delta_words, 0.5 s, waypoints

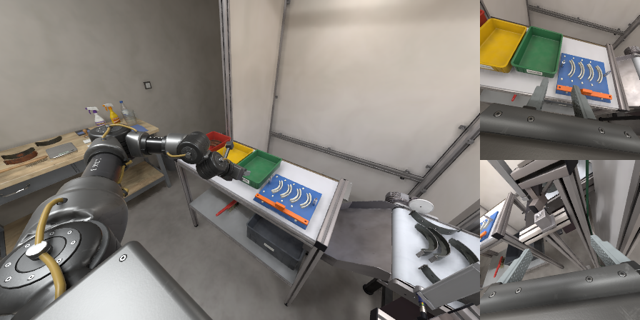R 461 624 -113, 49 50 71, 71 25 -66, 110. L 12 439 535, 50 61 62, 78 0 -63, 44. Base. Head 34 36. Camera 694, 0 58 81, 100 0 0

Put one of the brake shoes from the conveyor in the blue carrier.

R near 1 L near 1 tipaway 0 B566491332 E499500
